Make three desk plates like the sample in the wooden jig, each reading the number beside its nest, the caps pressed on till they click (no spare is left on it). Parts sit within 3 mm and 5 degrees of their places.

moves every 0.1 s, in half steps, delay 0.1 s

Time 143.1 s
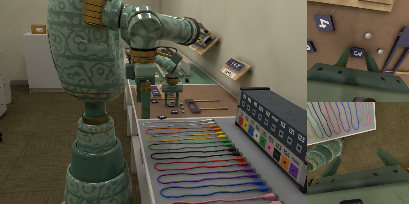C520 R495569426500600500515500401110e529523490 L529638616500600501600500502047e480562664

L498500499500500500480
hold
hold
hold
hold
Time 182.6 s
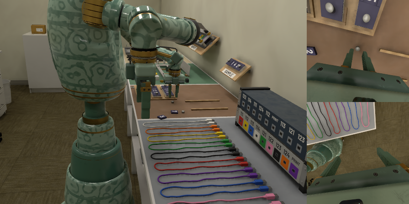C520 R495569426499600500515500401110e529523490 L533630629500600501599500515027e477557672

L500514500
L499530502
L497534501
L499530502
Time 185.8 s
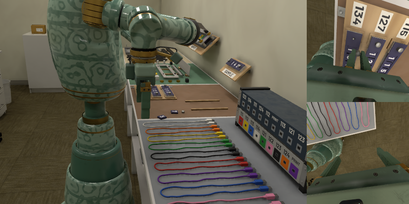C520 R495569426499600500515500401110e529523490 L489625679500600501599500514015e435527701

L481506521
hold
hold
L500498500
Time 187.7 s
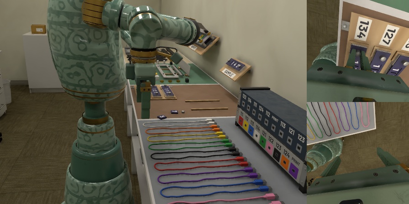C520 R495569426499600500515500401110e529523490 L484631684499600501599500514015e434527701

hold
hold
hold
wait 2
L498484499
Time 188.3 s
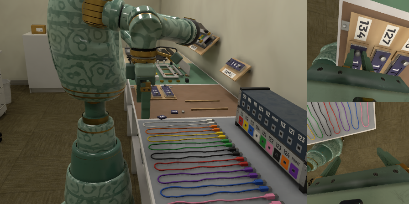C520 R495569426499600500515500401110e529523490 L484631684499600501599500514023e434527701

L498472499
L500478500
hold
hold
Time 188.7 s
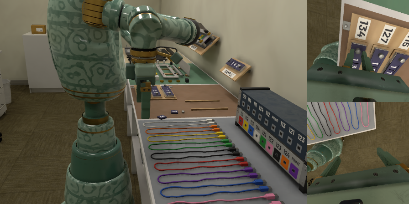C520 R495569426499600500515500401110e529523490 L484627684500600501599500514023e433525702

L499500502500500500477
hold
hold
hold
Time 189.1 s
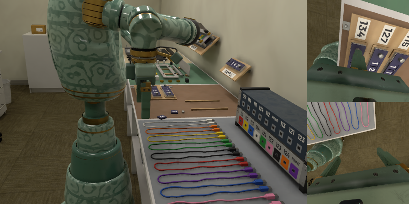C520 R495569426499600500515500401110e529523490 L484627684500600501599500514000e433524702

hold
L500506500
L500514500
L501516498
L499516497
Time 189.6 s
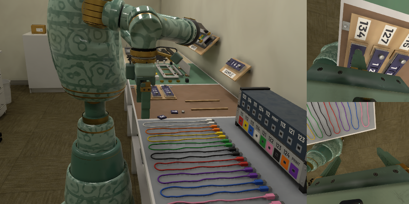C520 R495569426499600500515500401110e529523490 L484629685500600501599500514000e433525702

L498520499
L498524499
hold
hold
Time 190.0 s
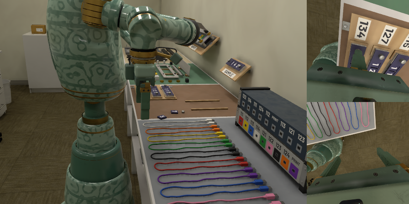C520 R495570426499600500515500401110e529523490 L484629685500600501599500515000e433526702

hold
L501502496
L506482490500500500527
L525474463
L543478433500500500500
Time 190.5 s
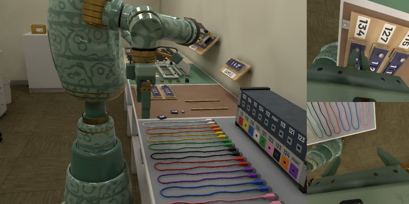C520 R495569427499600500515500401110e529523490 L485627683499600501599500515025e433525702

L555490412
L561496408
L561500408e563558475
L561500408e568556468
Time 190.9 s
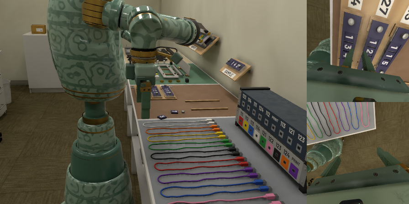C520 R495569426499600500515500401110e529523490 L497625664500600501599500515027e441535699

L562498406
L562498406
L561500408
L561500410
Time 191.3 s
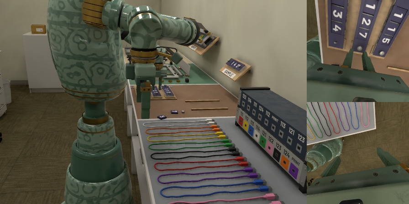C520 R495569426499600500515500401110e529523490 L510625644500600501599500515027e456547690

L559500407
L559498407
L561500408
L562500406
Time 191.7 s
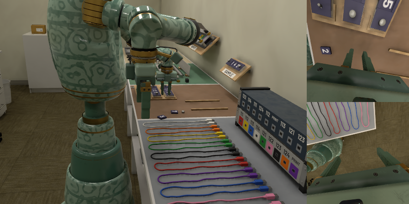C520 R495569426499600500515500401110e529523490 L523625624499600501599500515027e472555677

L561500408
L559502407
L556508415
L551514423
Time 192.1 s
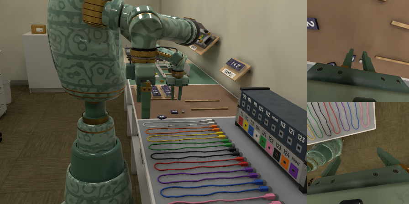C520 R495569426499600500515500401110e529523490 L536626604499600501599501515027e486559658

L538518442
L526516461
L514510482
L504504495
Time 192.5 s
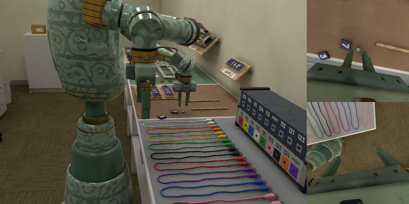C520 R495570426499600500515500401110e529523490 L544629593499600501599501515027e493559642

hold
hold
hold
L500514500
L502530501
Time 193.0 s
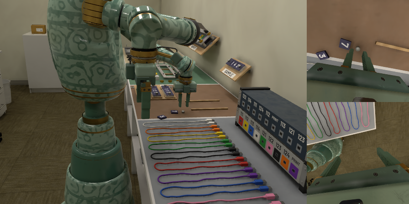C520 R495570426499600500515500401110e529523490 L544630592500600501599500515027e493560642

L500534500
L500530500
L498522499
L500514500
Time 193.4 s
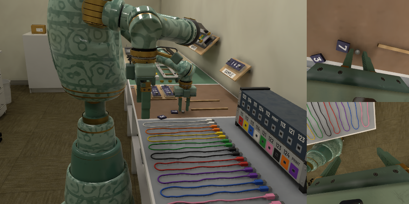C520 R495570426499600500515500401110e529523490 L544636592500600501599500515027e493561638

hold
hold
hold
L499498502500500500481
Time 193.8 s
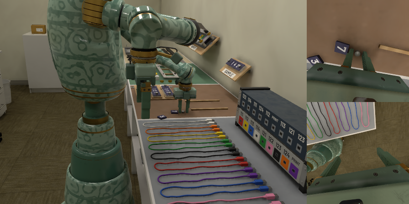C520 R495570426499600500515500401110e529523490 L544638592500600501599500515027e492562638

hold
hold
hold
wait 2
L497478503
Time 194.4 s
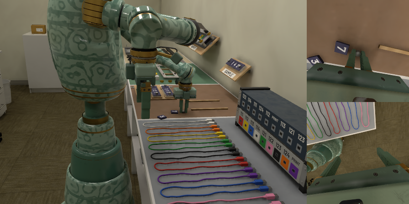C520 R495570426499600500515500401110e529523490 L544638593500600501599500515015e492562638

L491456507
L477442521
L460444538
L442460555
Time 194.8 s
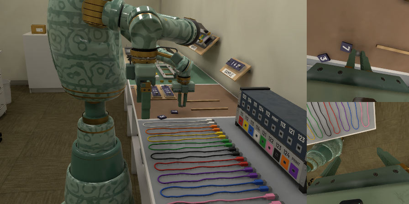C520 R495570426499600500515500401110e529523490 L541629596501600501599499515015e492560644

L430480565
L425494572
L425498572
L423500571
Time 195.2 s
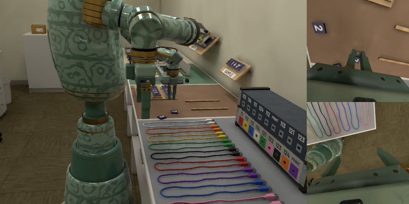C520 R495570426499600500515500401110e529523490 L527624610501600501599499515015e483559663

L423502573
L424502574
L425502572
L425502572
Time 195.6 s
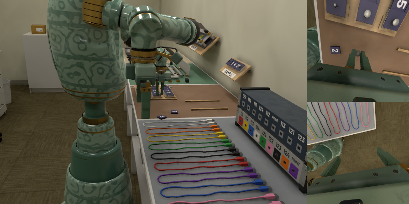C520 R495569426499600500515500401110e529523490 L511624625500600501599499515015e469556679

L426504570
L430504565
L436506559
L450508547
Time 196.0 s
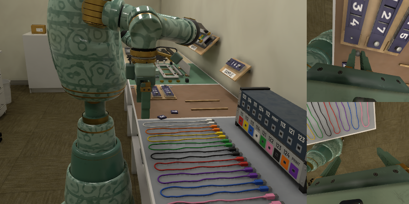C520 R495569426499600500515500401110e529523490 L496625640500600501599500515015e453548691

L466508534
L482506519
hold
hold
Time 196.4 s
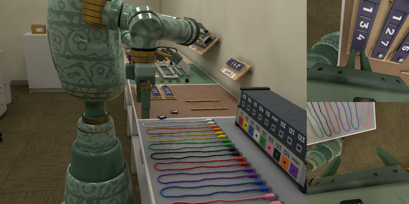C520 R495569426499600500515500401110e529523490 L490627646500600501599500515015e446543695

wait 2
L498508499
L498516499
L498516499
L500514500
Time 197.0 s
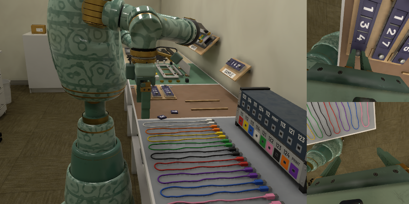C520 R495569426499600500515500401110e529523490 L490628646500600501599500515015e446544695

L500512500
L500512500
hold
L500510500
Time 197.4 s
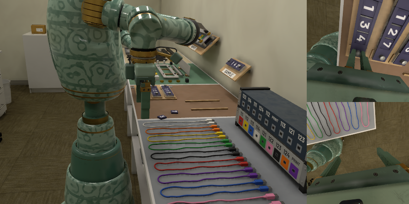C520 R495570426499600500515500401110e529523490 L490630646500600501599500514015e446545694

hold
hold
L498500499500500500510
L498500499500500500508
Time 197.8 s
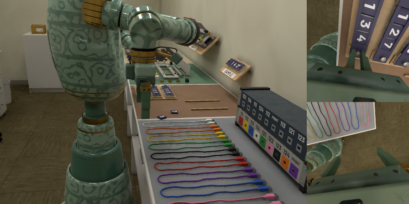C520 R495569426499600500515500401110e529523490 L490631646500600501599500515015e446545694

hold
L500498500
hold
hold
hold
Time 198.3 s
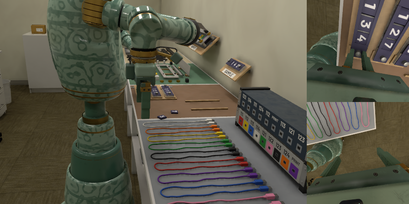C520 R495569426499600500515500401110e529523490 L490631646500600501599500515023e446545694

L500484500
L500472500
L500480500
hold
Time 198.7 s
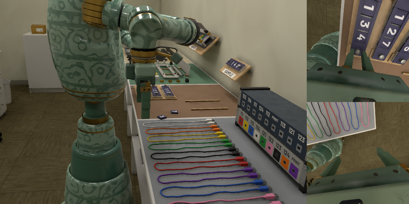C520 R495569426499600500515500401110e529523490 L490628646500600501599500515023e446544695

hold
L498500499500500500477
hold
hold
L499498502
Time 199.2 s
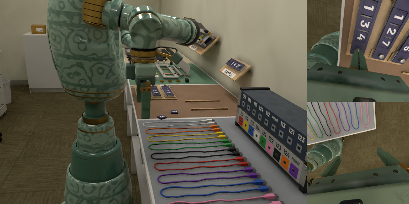C520 R495569426499600500515500401110e529523490 L490628646500600501599500515000e446544695

L499500502
L500506500
L500514500
L500516500
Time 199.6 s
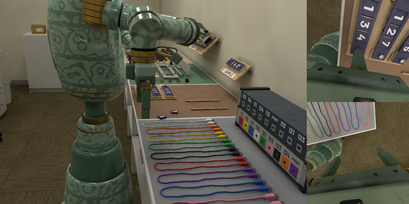C520 R495569426499600500515500401110e529523490 L490628646500600501599500515000e446544695

L500518500
L500520500
L500524500
hold
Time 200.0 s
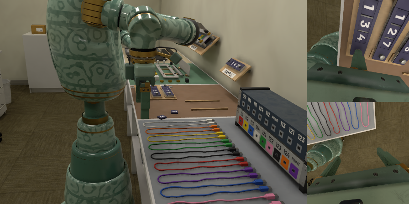C520 R495570426499600500515500401110e529523490 L490629646500600502599500515000e446544694

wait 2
L500510500
L499496502
L499474508498492499500
L499454515498480499540
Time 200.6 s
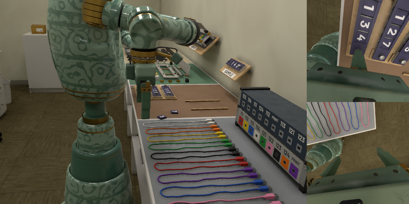C520 R495570427499600500515500401110e529523490 L490628646499600501599500515000e446544694

L496444522500458500540
L496442526500436500540
L497442529499426502540
L497444531499424502540
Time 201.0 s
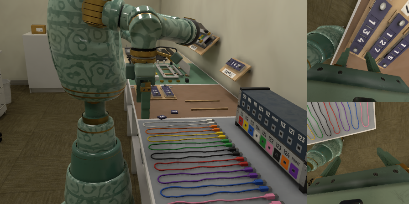C520 R495569426499600500515500401110e529523490 L489616651500600501587500549061e442536698

L497442529500424500533
L497442529500424500500
L497444529500424500500
L497444529500424500500
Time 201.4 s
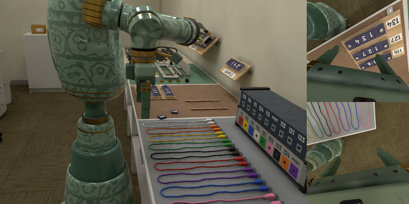C520 R495569426499600500515500401110e529523490 L489604658500600501547500588110e438526701

L496448528500430500500
L496452526498436499500
L498462521497448501500
L499474513499464502500
